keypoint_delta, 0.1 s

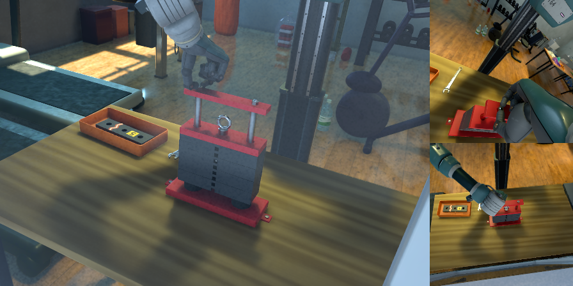R -8 318 789, -1 100 0, 71 0 71, 2, tips 18 34 106, 18 58 109, 7 45 63, -10 43 56, -22 41 51. Base. Camera 1395, 4 49 87, 100 -7 0

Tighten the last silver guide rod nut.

R496502499501499511504499489t501506497i501491495m500500500r500500500l501499501 B500500500
